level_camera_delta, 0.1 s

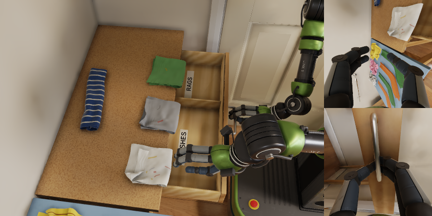R 242 1013 662, -99 8 9, -8 -100 1, 0, tips 0 -4 143, 12 0 144, -12 0 143. L 37 736 334, -84 53 12, 52 85 -8, 40, tips 0 29 145, 12 -28 147, -12 -28 146. Base. Camera 1697, -2 82 57, 100 3 0

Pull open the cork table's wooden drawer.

R510498496500500500500t500522486i500485491m500486492 L500500500500500500501t500501500i500500500m500499500
